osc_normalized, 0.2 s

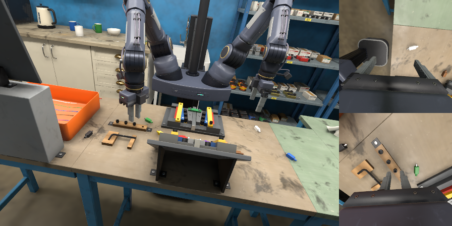R 545 -212 55, 0 0 -100, -87 50 0, 25. L 347 299 102, 0 -1 -100, 100 0 0, 108. Base. Camera 1174 -26 487, -85 -6 -52, -14 99 10

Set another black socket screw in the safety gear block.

[0.005, 0.004, -0.088, 0.000, 0.000, 0.000, 0.55, 0.000, 0.000, 0.000, 0.000, 0.000, 0.000, -0.96, 0.000, 0.000, 0.000]
